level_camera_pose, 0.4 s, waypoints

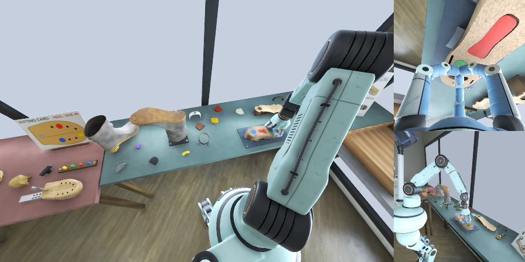R 470 678 443, 11 99 3, -12 -1 99, 0, tips 0 -8 133, 7 3 134, -6 3 134. Base. Camera 717, 0 84 55, 100 0 0
R618669361511599503488499599000t500500500i500500500m500500500 B500500500

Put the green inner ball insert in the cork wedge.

R619670361536593505489500599000t500503498i495498496m506497496
